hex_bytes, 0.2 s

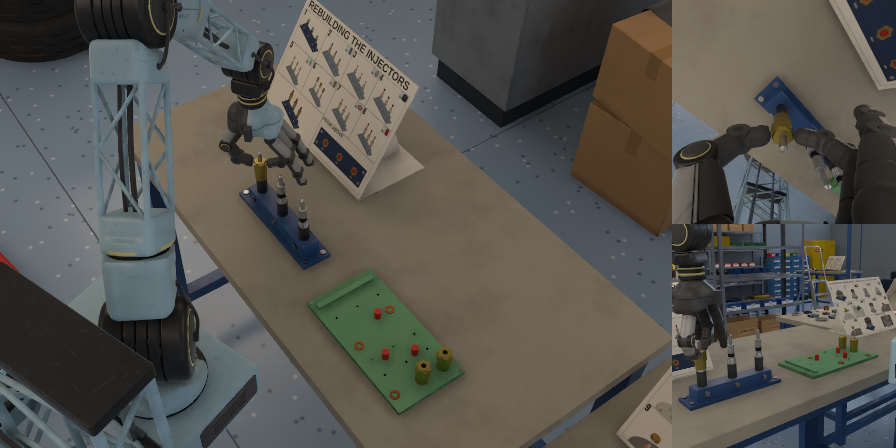R -161 1313 1356, 3 100 -2, 98 -4 -18, 27, tips 0 -28 158, 30 99 175, 0 22 160, -30 96 175. Camera 1434, 0 74 67, 100 0 0

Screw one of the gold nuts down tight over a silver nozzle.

79A87067B8007FE81AB7D8007C18078008A97988008578038008CE78C
